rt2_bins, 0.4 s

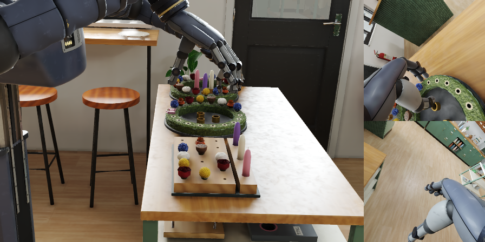R 500 -268 410, 0 0 -100, 100 0 0, 96, tips 15 -12 123, 21 106 124, 4 106 125, -13 107 122, -28 104 102. L 500 508 177, -7 20 -98, -93 -37 -1, 42, tips 15 -18 124, 24 -75 125, 6 -76 125, -10 -40 66, -21 -39 60. Base. Camera 603 -1109 640, -15 93 -34, 98 18 3

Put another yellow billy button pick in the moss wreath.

0 128 128 128 128 128 128 0 128 128 128 128 128 128 128 128 128 128 128 128 128 128 128 108 36 134 127 128 95 143 128 128 128 128 128 128 128 128 128 128 128 128 128 128 128 128 128 128
